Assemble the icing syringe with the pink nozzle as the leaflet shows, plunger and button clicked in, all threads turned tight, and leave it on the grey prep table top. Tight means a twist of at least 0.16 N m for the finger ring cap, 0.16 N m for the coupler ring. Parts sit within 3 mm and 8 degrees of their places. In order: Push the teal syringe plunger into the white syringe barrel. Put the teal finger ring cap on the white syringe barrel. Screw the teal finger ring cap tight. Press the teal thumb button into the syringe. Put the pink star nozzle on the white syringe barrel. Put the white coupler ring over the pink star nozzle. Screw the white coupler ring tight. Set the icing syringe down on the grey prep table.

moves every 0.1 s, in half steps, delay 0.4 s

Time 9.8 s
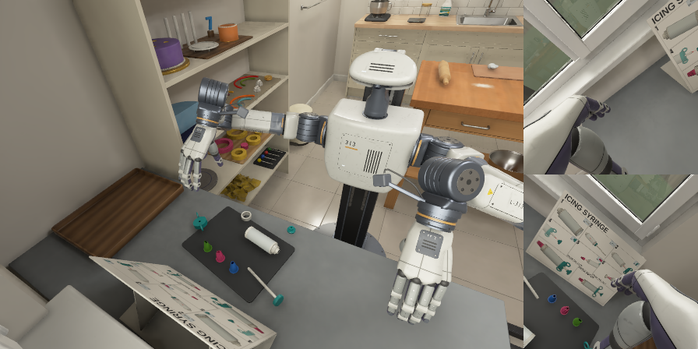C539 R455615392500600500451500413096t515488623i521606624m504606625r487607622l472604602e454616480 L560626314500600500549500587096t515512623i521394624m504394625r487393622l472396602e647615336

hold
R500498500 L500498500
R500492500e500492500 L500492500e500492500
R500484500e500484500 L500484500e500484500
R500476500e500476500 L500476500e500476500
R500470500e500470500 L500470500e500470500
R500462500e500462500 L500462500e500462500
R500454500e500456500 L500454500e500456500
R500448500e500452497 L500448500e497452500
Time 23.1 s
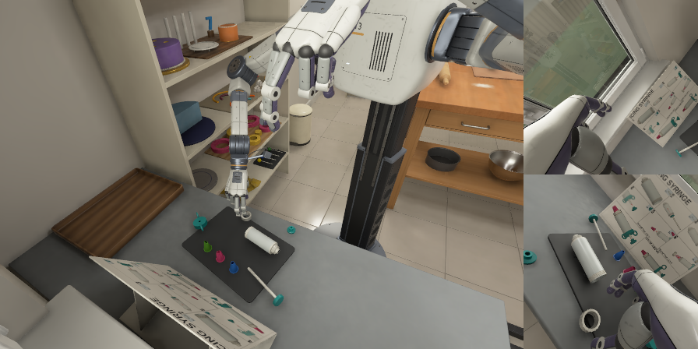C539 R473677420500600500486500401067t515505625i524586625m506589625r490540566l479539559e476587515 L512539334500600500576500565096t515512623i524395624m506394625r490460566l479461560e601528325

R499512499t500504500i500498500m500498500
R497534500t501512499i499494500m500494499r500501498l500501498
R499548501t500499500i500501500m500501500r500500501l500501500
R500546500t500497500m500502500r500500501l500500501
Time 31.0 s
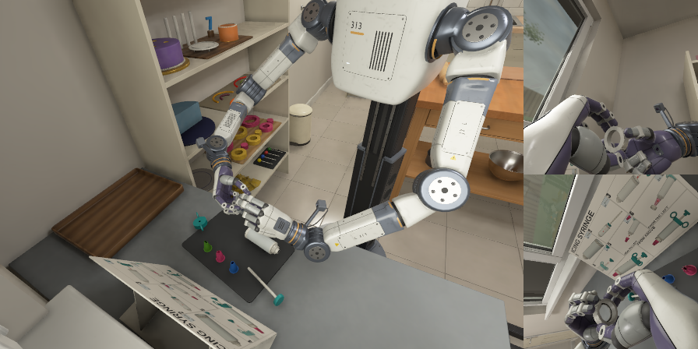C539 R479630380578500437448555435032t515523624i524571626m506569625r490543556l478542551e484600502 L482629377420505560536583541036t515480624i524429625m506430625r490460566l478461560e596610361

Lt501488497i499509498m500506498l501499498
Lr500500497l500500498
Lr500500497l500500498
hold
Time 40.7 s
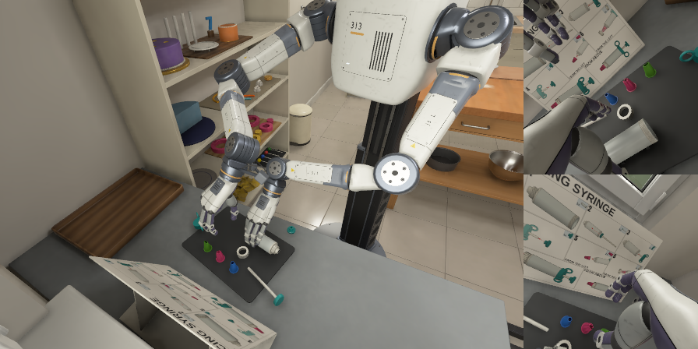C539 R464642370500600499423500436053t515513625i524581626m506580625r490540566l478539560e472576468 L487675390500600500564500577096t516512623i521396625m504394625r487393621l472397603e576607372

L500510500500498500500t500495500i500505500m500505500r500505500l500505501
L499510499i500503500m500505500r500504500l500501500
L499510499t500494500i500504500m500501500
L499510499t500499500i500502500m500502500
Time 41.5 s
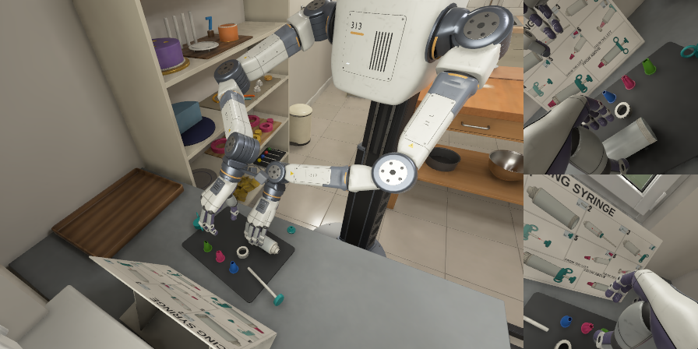C539 R464642370500600499423500436053t515513625i524581626m506580625r490540566l478539560e472576468 L487679390500600500564500577057t515488625i521417625m504415625r488415621l472414609e576608374

L500512497
L501514499
L500518500
L500522500
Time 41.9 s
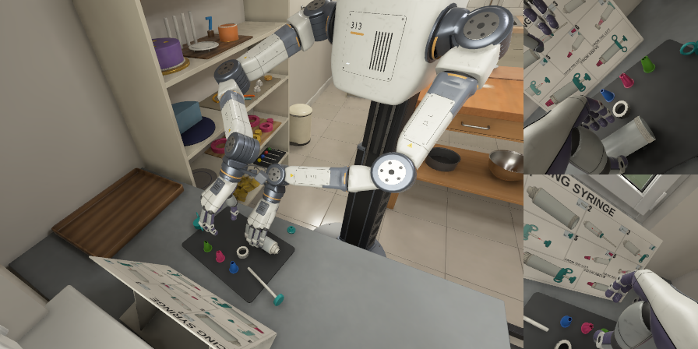C539 R464642370500600499423500436053t515513625i524581626m506580625r490540566l478539560e472576468 L487681390500600500564500577057t515488625i521417625m504417626r488416621l472414609e576608375

L500530500
L501530501
hold
hold
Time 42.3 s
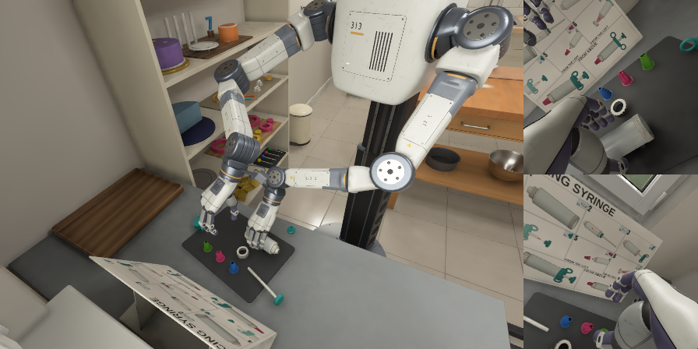C539 R464642370500600499423500436053t515513625i524581626m506580625r490540566l478539560e472576468 L487683389500600500564500577058t515490625i521417625m504417626r488416621l472414609e576609376

hold
hold
hold
hold
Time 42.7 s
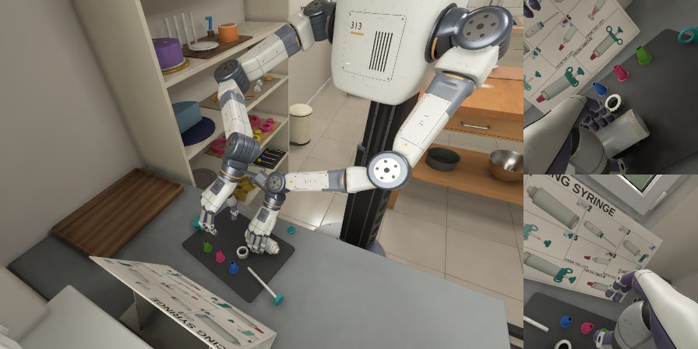C539 R464642370500600499423500436053t515513625i524581626m506580625r490540566l478539560e472576468 L487688390500600500564500577058t515490625i521417625m504417626r488416621l472414609e575609379

Rt500499500i499502500m500497499
Rt500492501i497510501m499484491
Rt500483500i495518500m499468474
Rt500479499i493521498m500468457
Rt500482498i494515497m501480463
Ri496508498m501494475
Rm500499491
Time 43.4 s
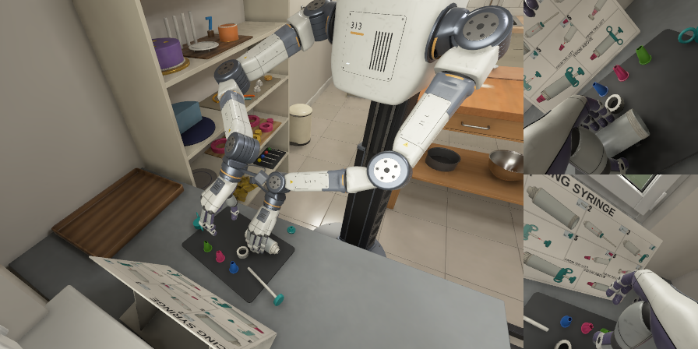C539 R464642370500600499423500436056t515505625i522590627m505563616r490540566l478539560e472576468 L487688389500600500564500577058t515490625i521417625m504417626r488416621l472414609e575609378

Rm500500495
Rt500503501i500497501 Lt500497500i500504500m500504500r500504500l500504500
Rt500515502i500489502 Lt500495500i500505500m500505500r500505500l500505500
Rt500516500i500489501 Li500505500m500505500r500505500l500505500
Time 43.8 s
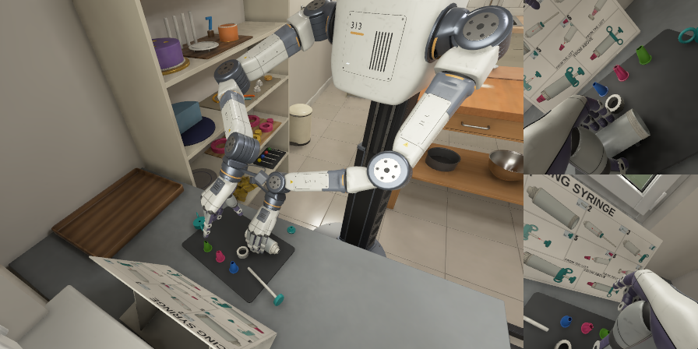C539 R464642370500600499423500436071t515488623i516606624m506544577r490540566l478539560e472576468 L487688389500600500564500577058t515490625i521417625m504417626r488416621l472414609e575609378

Ri500487498 Lt500496500i500505500m500505500r500505500l500505500
Rt500507494i500489491 Lt500496500i500505500m500505500r500505500l500505500
Rt500505493i500493494 Lt500496500i500505500m500505500r500505500l500505500
Ri500496494 Lt500496500i500505500m500506500r500505500l500505500
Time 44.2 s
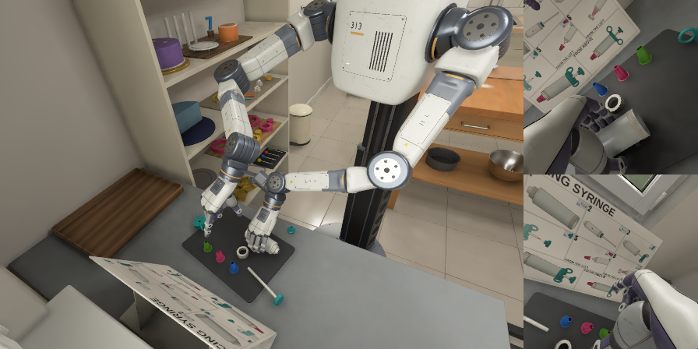C539 R464642370500600499423500436055t515500625i516596626m506544574r490540566l478539560e472576468 L487688389500600500564500577050t515486625i521421625m504421626r488420621l472419609e575609378

Rt499502496i499500499 Lt500496500i500505500m500506500r500505500l500505500
Rt498500499i499499498 Li500502499m500501499r500501500l500505500
Rt500500498 Lt501483496i500507498m500503498r500502500
Lt502471492i499513497m500506497r500503499
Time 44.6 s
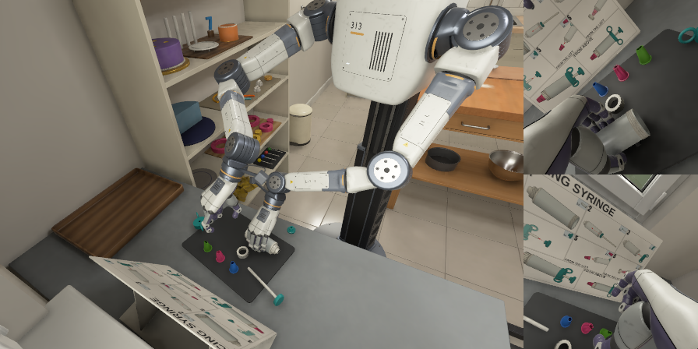C539 R464642370500600499423500436041t515508618i516585618m506544574r490540566l478539560e472576468 L487688389500600500564500577041t515482625i521426626m504426626r488425622l472425609e575609378

Lt503467489i499516496m500509497r500504499
Li499518495m500511497r500505499l501503500
Lt501470490i500520495
Lt500470491
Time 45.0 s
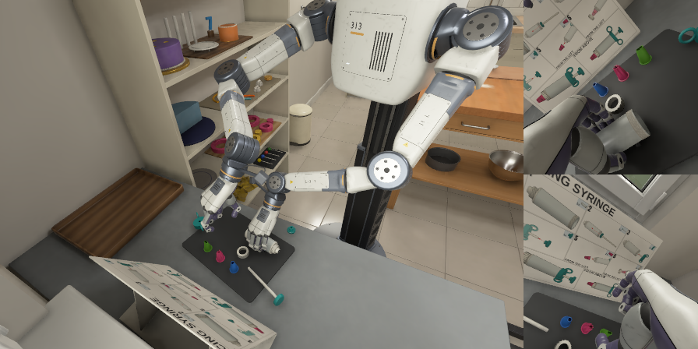C539 R464642370500600499423500436040t515509616i515584617m506544574r490540566l478539560e472576468 L487688389500600500564500577037t516479624i521427625m504427625r487426622l472429609e575609378

hold
hold
R506516495t500502498i501497496 L500474500e498492483
R513534491499502499500t501512491i502488491 L500448500501498501500
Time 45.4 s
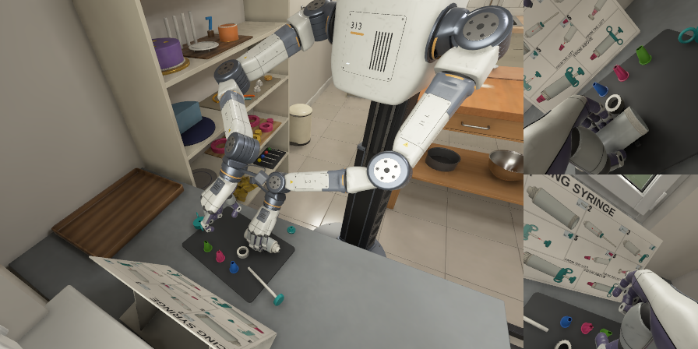C539 R464642370500600499423500436040t515509615i515584616m506544574r490540566l478539560e472576468 L487688389500600500564500577036t517479624i521427625m503428625r487427621l472430609e575609378

R519546488497500497500 L503438492514496515500
R518544487496500498500t501510493i501490495 L511452482526494531500
R518544487496500498500t501506498i501494499 L520468471534494542500t499468490i499518496m501509498r501504499l500502500
R519544485496500498500t501508500i500495500e518518487 L524478470534494545500
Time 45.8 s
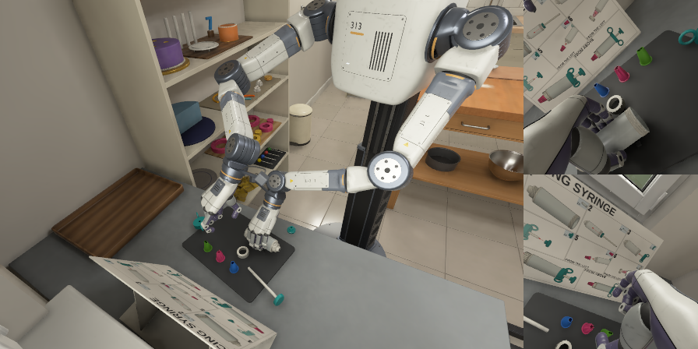C539 R465645369500600499423500437034t515512613i516579613m506544574r490540566l478539560e473578466 L487684389499600500563500577036t517479624i521428625m503428625r487428621l472431609e575608375

R518544487496498496500i501495500 L528486466535492547500
R519542485t500497499i500498499l501500499 L531490463535492547500e602512469
R520542487497502497500t500499499i501494498m500500498r500500498l501500498 L538496462535494547500e605514482
R525540485497504500500t501500500i500498500m501500500r500500501l501500500 L544496465533494548500e606520503
